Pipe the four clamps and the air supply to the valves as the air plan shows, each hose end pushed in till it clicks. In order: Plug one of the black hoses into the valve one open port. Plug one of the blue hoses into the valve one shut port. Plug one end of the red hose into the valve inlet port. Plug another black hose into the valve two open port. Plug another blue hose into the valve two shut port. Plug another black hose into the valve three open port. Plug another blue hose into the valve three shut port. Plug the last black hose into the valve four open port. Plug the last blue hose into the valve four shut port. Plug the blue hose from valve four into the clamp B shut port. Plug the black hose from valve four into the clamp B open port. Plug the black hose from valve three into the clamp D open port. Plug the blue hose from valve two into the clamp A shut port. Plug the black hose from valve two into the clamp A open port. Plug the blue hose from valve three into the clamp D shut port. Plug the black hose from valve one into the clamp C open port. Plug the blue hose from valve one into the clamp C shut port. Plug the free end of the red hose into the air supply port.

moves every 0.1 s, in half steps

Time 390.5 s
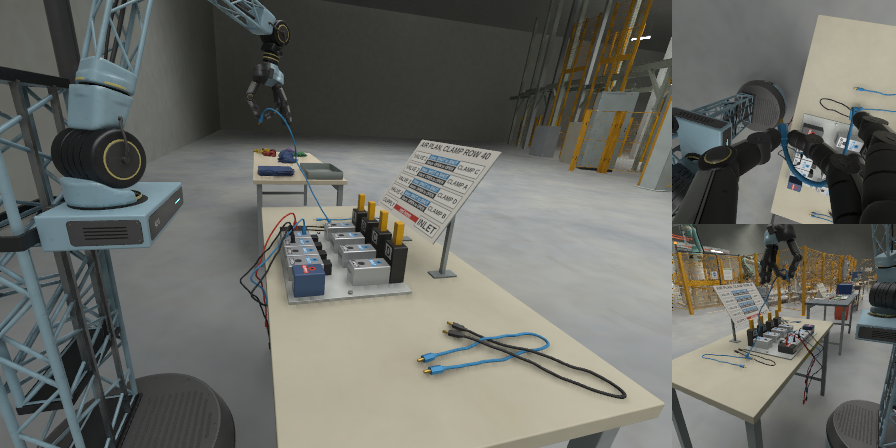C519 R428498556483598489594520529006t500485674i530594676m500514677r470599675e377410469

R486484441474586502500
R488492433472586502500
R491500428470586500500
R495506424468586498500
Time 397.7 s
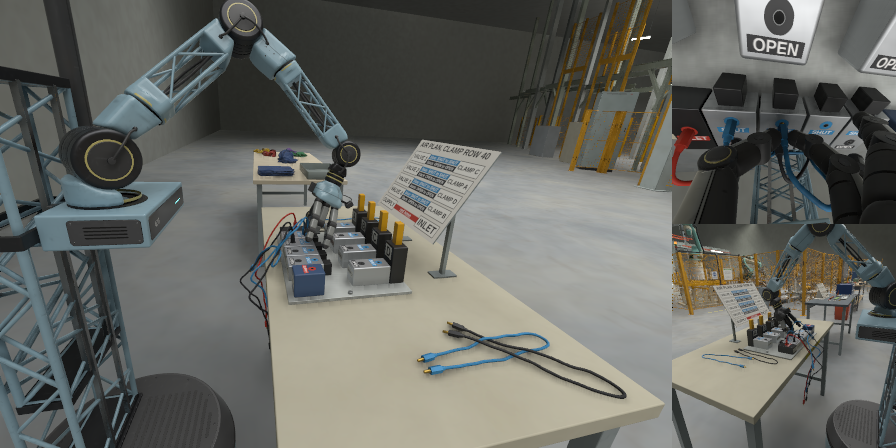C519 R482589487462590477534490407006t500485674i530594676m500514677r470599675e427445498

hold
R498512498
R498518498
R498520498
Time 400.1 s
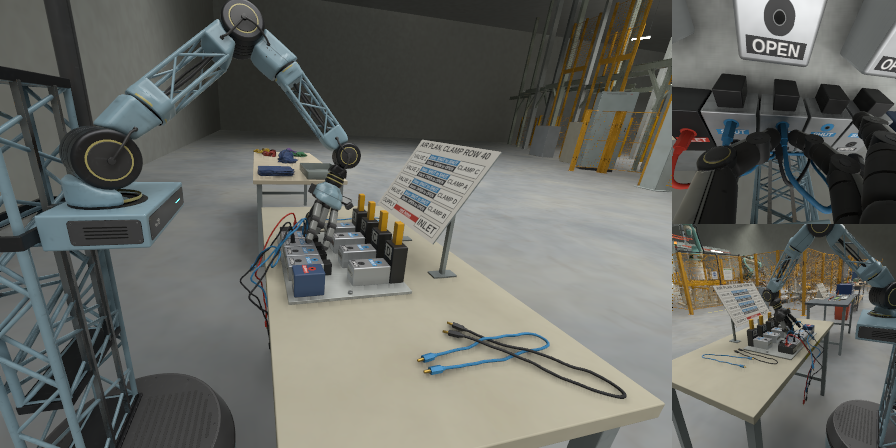C519 R481590487461589477534491406009t500483675i530594676m500515678r470599675e428445498

R502488500502502500500t500500499m500500499
R506478502504502502500m500500499
R512460503504502502500t500497499m500503499
R517446509504502502500t500493500i500514493m500507500r500511493
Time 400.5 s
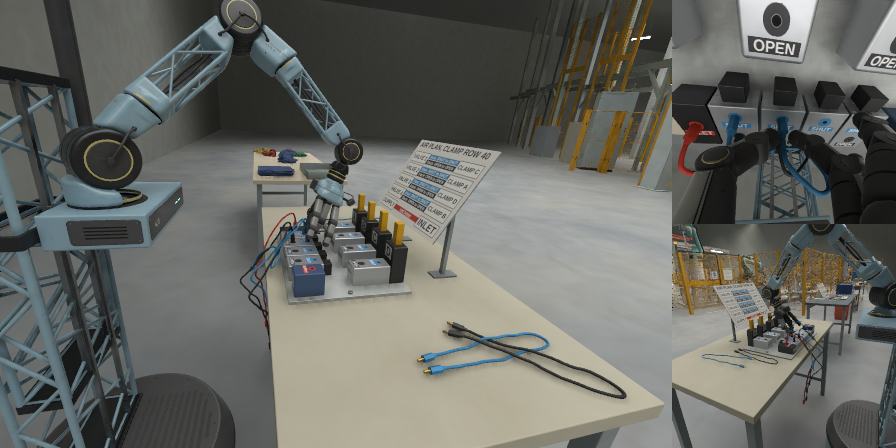C519 R483585488461590480533493406011t500482674i530594676m500516677r470599675e427443495

R524430523t500493501i500517491r500518488
R528416536502500502500i500517490m500505501r500519487
R530408554500500502500i500516489r500514489
R524404565498498500500t500498501i500513490r500508493
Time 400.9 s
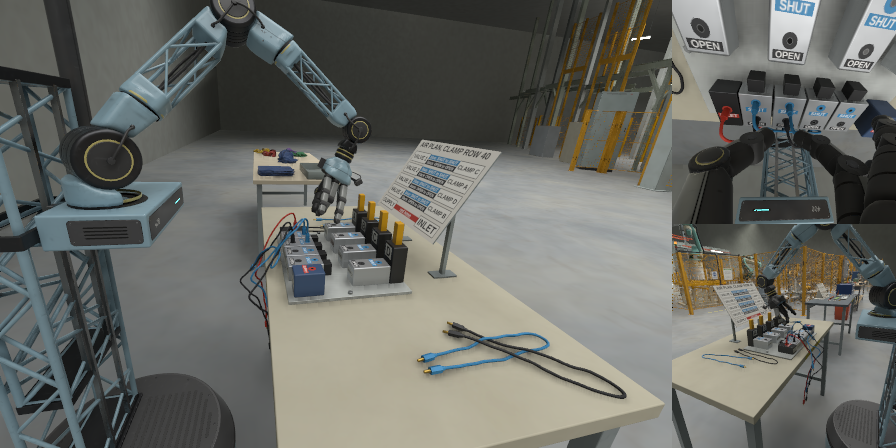C519 R488568495460590482532495405024t500476675i530615665m500523678r470619662e423438493

R516406569496498500500i500509493r500505496
R510416567494498498500
R505438554494498498500i500504496r500501499
R502460538i500503497
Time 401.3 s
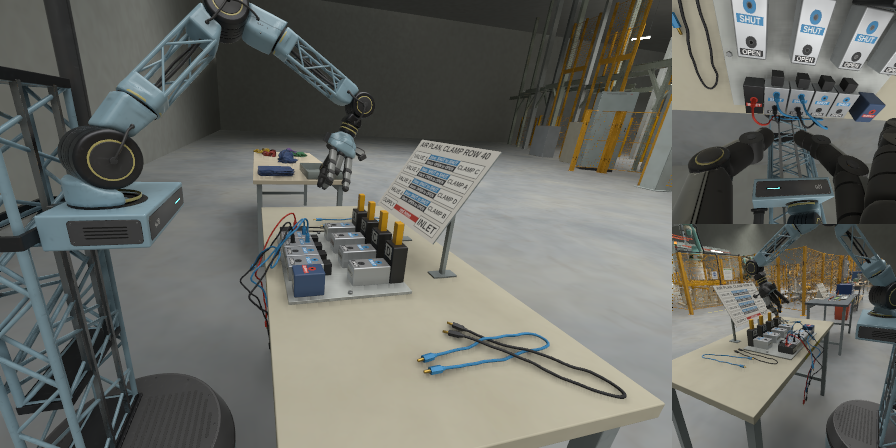C519 R491550509462590477533491406025t500475676i530622659m500523678r470624657e418436494

R501480518498498500500i500503497r500501499
Ri500504496r500504496
hold
hold
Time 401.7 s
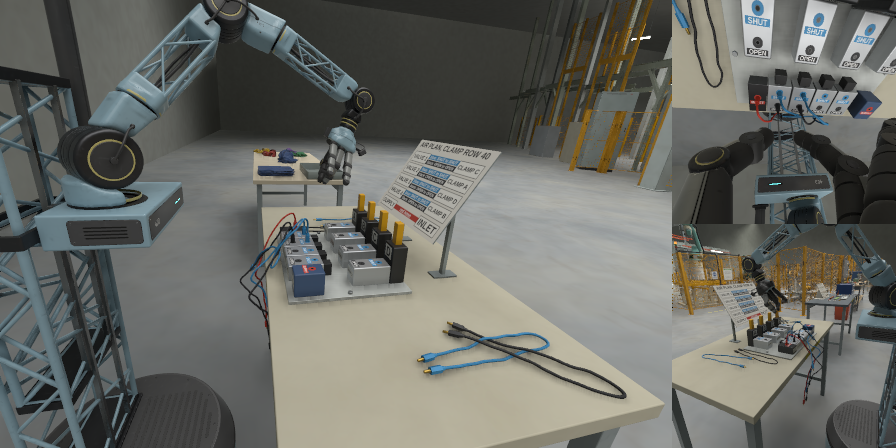C519 R491547511462590476534490407025t500475676i530622660m500523678r470622659e418436495

Rt500499500m500501500
Rt500490504m500510503
Rt500468507m500531506
Rt500447504m500552503
Rt500444497m500554497
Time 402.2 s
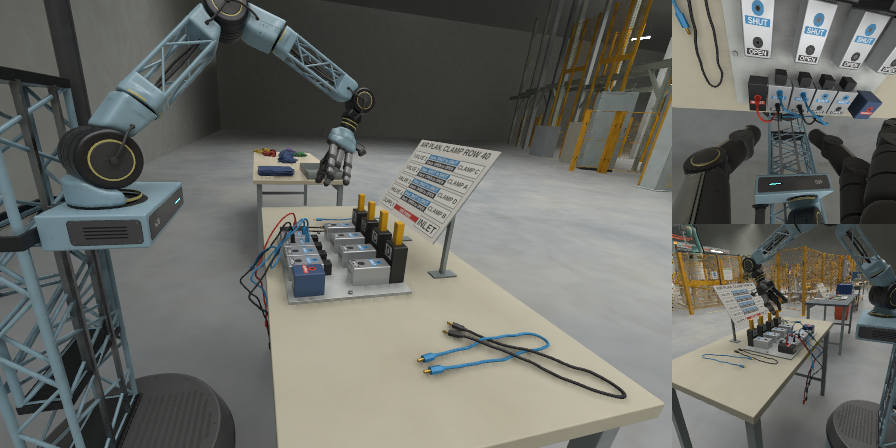C519 R491547511462590476534490407064t500457681i530622660m500544683r470622659e418436495

Rm500537494
Rt500479494
hold
Rt500496498
